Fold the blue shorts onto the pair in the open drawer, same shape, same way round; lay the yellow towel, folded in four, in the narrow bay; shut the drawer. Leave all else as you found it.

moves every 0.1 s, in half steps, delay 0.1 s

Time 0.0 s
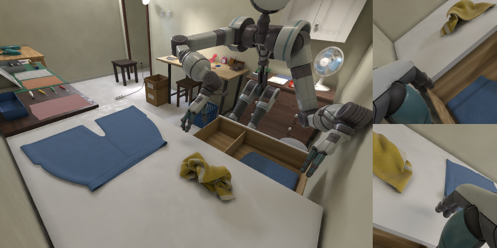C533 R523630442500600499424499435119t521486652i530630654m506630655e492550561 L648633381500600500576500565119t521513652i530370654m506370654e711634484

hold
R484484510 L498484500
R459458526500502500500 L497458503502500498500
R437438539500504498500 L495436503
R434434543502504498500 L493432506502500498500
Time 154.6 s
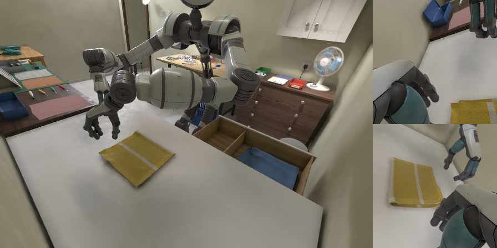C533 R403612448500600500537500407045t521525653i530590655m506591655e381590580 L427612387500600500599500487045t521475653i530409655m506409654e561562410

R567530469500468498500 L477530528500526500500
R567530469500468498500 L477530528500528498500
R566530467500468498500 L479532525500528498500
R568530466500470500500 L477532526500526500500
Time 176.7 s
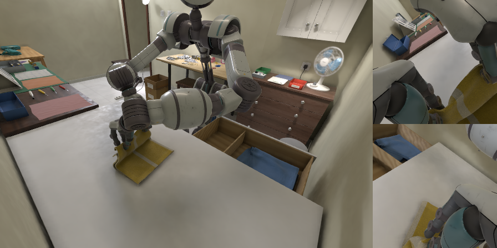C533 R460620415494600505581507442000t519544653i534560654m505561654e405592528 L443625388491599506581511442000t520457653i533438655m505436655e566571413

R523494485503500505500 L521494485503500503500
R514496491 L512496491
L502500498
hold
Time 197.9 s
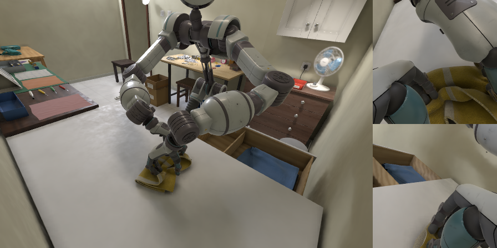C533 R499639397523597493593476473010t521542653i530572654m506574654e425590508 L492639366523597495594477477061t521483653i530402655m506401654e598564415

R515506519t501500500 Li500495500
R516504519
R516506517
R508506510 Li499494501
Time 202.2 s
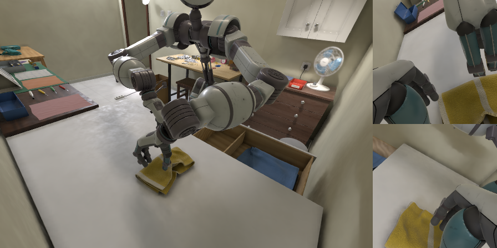C533 R486617396502600497563496422048t521524653i530592655m506592655e405569512 L480619358506600497590494457052t522479653i530407655m506406654e587561412

R520550518496482493500e505542515 L451542548497526497500t500494500i500504500m500502500
R518554515494480493500e510544516 L453546549497524497500t500499500i500501500m500500501
R517552513494482493500e509542514 L457546546497522497500i500499500
R510532508497488495500e506526509 L473530528500514498500
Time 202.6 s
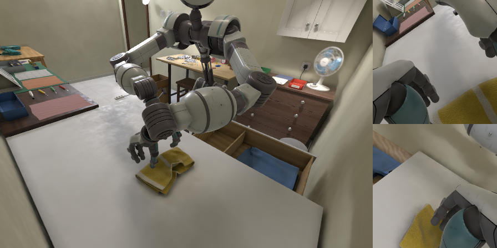C533 R491626401507600493573491432048t521524653i530592655m506592655e406576515 L470627367506600495580492441045t522474653i530410655m506408654e577565412

Lm500501499
L502498500500500500500i500499500
R502500500
hold
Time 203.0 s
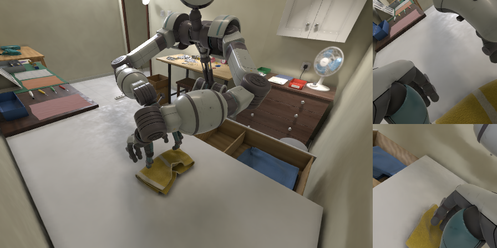C533 R492630401509599492576488436048t521524653i530592655m506592655e407580517 L466630371507600494576491436047t521476653i530408655m506408654e574566412

hold
hold
R498500500
hold
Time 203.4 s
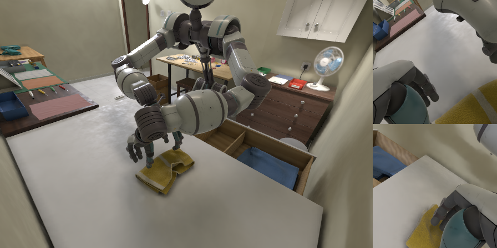C533 R492630401509599492576488436048t521524653i530592655m506592655e407580516 L466630371507600494576491436048t521476653i530408655m506408654e574566412

hold
hold
R500514500498500498500 L498514500497500497500
R500528500497500497500 L498530500495500495500
R498536500497500497500 L498538500494500493500
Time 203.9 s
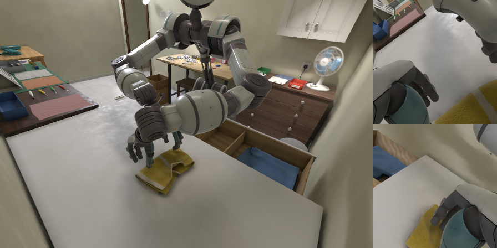C533 R492631401510599492576487436048t521524653i530592655m506592655e407580517 L467631371508599493576490436048t521476653i530408655m506408654e574566412

R498532500497500497500 L498534500494500493500
R500526500 L498528500
R500520500 L500522502498500498500
R502516500 L500516500
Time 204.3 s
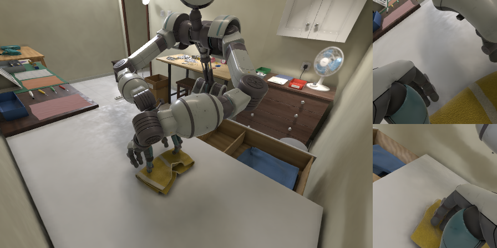C533 R492638401512599490576484437048t521524653i530592655m506592655e408585519 L466639371512599490576485436048t521476653i530408655m506408654e572569412

R502516502 L500516500
R500516500 L500518500
R498516500 L500518500
R500512500 L500512500
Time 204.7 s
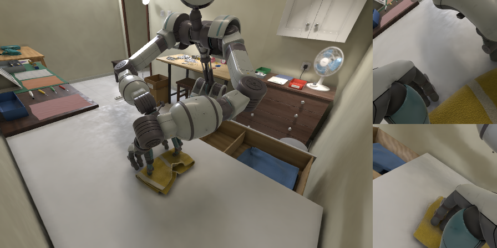C533 R492641401512599490576484437048t521524653i530592655m506592654e409587519 L466642371512599490576484437048t521476653i530408655m506408654e571570413

hold
hold
Rt500503500i500496500m500497500 Lt500497500i500503500m500503500
Rt500505500i500495500m500495500 Lt500495500i500505500m500504500
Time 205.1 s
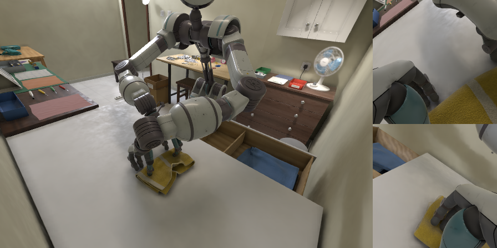C533 R492641401512599489576484437047t521524653i530592655m506592654e409588520 L466643371512599489576484437048t521477653i530408654m506408654e571571413

Ri500494500 L502506498m500504500
R500510498t500504500i500494500m500495500 L502506498t500495500i500505500m500504500
Rt500503500i500494500m500495500 L502506498t500495500i500505500m500504500
Rt500503500i500493499m500495500 L502506498i500505500m500504500
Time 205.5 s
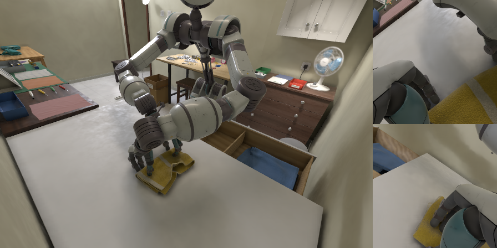C533 R493641401513599489576483437038t521530653i530587655m506588654e409588519 L467643371512599489576484437039t521473653i529414654m506414654e571571413

R498510500t500503500i500493499m500495500 Lt500495500i500505500m500504500
R498510498t500504500i500493499m500495500 L502504498t500494500i500505500m500504500
R498510498t500504500m500495500 L502504498t500499500i500505500m500504501
R498510498t500504500i499500500m500495500 Li500505500m500504501
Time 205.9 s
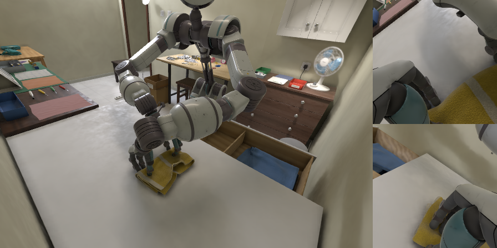C533 R493641401513599489576483437029t521533653i530582655m506583654e410588519 L467643371512599489576484437031t521471654i529421655m506419654e571571413

Rt500504500i500501500m500495500 L502506498i500505500m500505500
R498510498t500505500m501500500 Li500506500m500506500
Rt500505500m500501500 L503506495i500506500m500506500
R500512498t500506500 Li500507500m500506500
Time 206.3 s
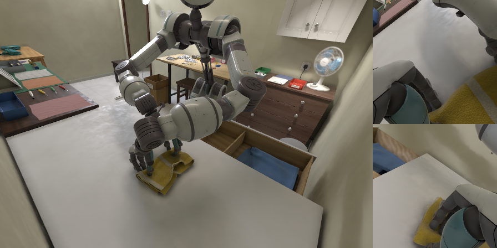C533 R493641401513599489576483437026t521536654i530582654m506582655e410588519 L467643371512599489576484437026t521472654i530426655m506425655e571571413

Rt500507499 L503506495i500508499m500506499
R502510498t501508499 Li500509499m500507499
R501510496t502511497i500495499m500497499 L503506495i500509499m500506500
Rt503520494i499488497m500493498 Li500508499m500506500
